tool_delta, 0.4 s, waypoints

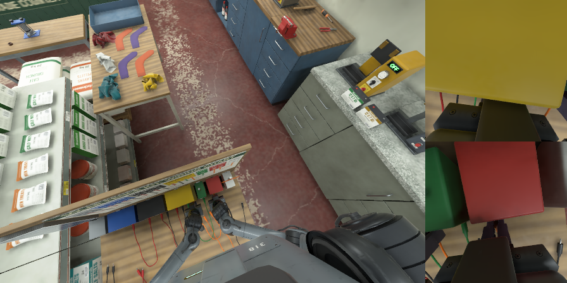R 15 994 -3, -12 93 34, 94 0 33, 11. L -118 994 -49, -12 93 35, 94 0 33, 11. Base. Camera 1059, 0 93 36, 100 0 0

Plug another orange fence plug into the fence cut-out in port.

R499500499500500500515 L499501499500500500515 B500500500
